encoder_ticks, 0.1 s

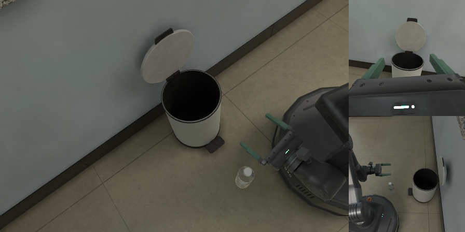R joints -114 58 119 -87 86 -12, 120 420 574, 93 35 -7, 36 -92 16, 110. Torso joints 98. Camera -82 664 1332, 43 -4 -90, -38 -91 -14
750,2705,3406,1063,3029,1909,110,98

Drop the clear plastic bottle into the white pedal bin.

751,2698,3408,1063,3029,1903,110,72
